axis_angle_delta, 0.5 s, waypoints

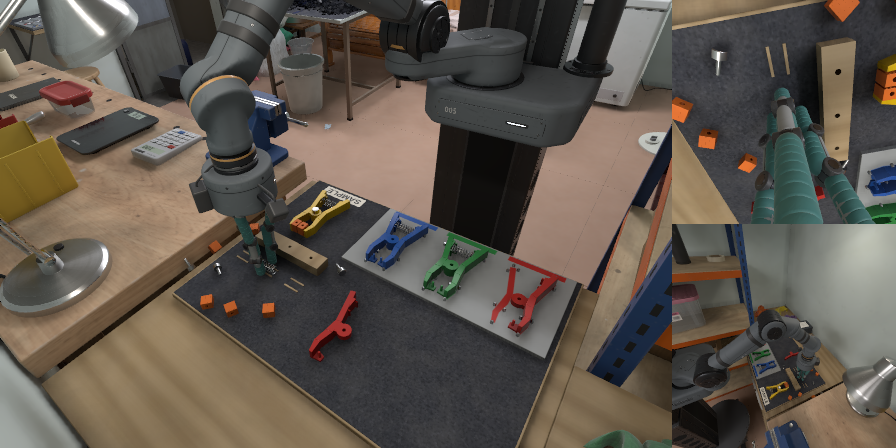R 598 -160 33, 0 0 -100, -85 -53 0, 18. Base. Camera 902 260 529, -59 -48 -65, -59 81 -7

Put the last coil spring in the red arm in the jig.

position: -3.5 6.5 3.2; rotation: 0.12 -0.20 -0.97 0.5; gripper: 0.9
base: 0.0 0.0 0.0
